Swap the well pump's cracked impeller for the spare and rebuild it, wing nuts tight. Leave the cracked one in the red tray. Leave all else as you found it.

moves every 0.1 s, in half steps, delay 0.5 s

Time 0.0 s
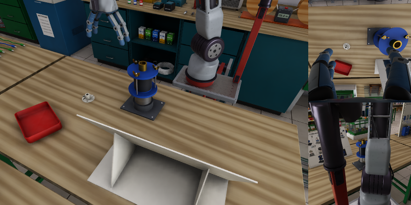C541 R458574430500600500590500457126t518426647i518574647m482574647r482426647e543501469

hold
B500496500
B500486500
B500472500
B500458500
B500447500
B500439500
B500436499
B500435499
B500438500
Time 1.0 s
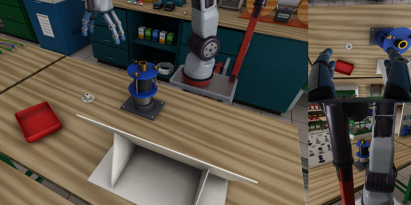C541 R453574432500600500590500457126t518426647i518574647m482574647r482426647e538501471

B500444500
B500454500
B500466500
B500480500
hold
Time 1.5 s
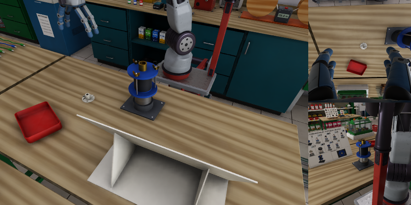C541 R422574447500600500590500457126t518426647i518574647m482574647r482426647e511501484

hold
hold
hold
hold
hold
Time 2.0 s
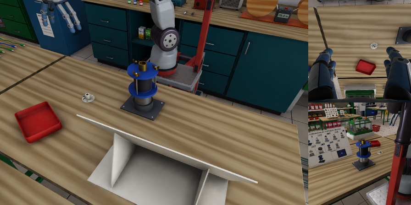C541 R405574455500600500590500457126t518426647i518574647m482574647r482426647e491501493

E513499
E537498
E560497
E568497
E553498
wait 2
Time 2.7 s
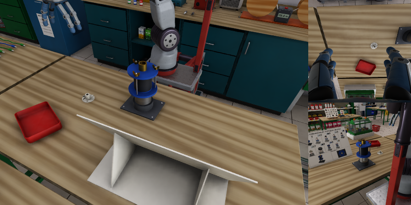C541 R406574455500600500590500457126t518426647i518574647m482574647r482426647e491501493

hold
hold
hold
hold
R525496490500530500500t500501500i500499500m500499500r500501500
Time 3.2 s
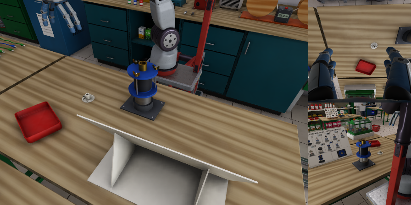C541 R406574455500600500590500457126t518426647i518574647m482574647r482426647e491501493

R553494478500558500500t500504500i500496500m500496500r500504500
R583494465500572500500t500508500i500493500m500493500r500508500
R597500459500574500500t500510500i500491500m500491500r500509500
R609502456500574500500t500510500i500490500m500490500r500510500
R611506453499574499500t500508500i500489500m500489500r500510500
R614508453499574499500t500506500i500489500m500489500r500511500
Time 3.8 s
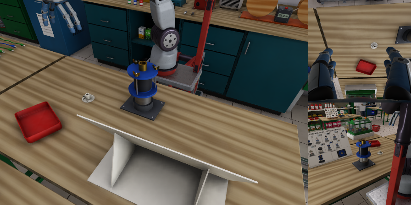C541 R407574454500600500587500451126t518426647i518573647m482573647r482427647e492501494

R614508453499574499500t500505500i500489500m500489500r500511500
R613508454499572499500t500506500i500489500m500489500r500511500
R613510454499572499500t500507500i500489500m500489500r500511500
R614512453499574499500t500508500i500489500m500489500r500511500
R613512451499574499500t500508500i500489500m500489500r500511500
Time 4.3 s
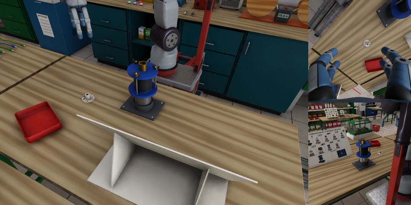C541 R429574445500600500545501411106t518439647i518561647m482561647r482439647e508498499

R606512456499574499500t500508500i500489500m500489500r500511500
R596514461499574499500t500508500i500489500m500489500r500512500
R578516468499572499500t500508500i500488500m500488500r500512500
R558516475497566497500t500509500i500494500m500494500r500506500
R532510486498542496500t500510499i500494499m500494499r500505499
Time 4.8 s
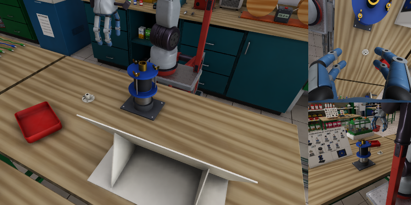C541 R461576432499600500475500403076t518451647i518543647m482543647r482457647e517497506

R511504494500518497500t500511500r500504500
Rt500502499r500503499
Rt500503499i500492498m500492498r500508498
Rt500502500i500499500m500499500r500501500
Rt500504501
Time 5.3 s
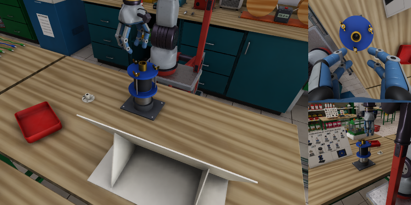C541 R484580423499600500422499437047t518464647i518527647m482527647r482473647e518497509

R499500501t500504501i500502501m500502501r500498501
R499508513504498504500t500505500i500497501m500497501r500503500
R500518530512498508500t500506499r500505500
R500526544515500511500t500506500i500495500m500495500
R499532551516500512500t500505500i500494500m500494500r500505500
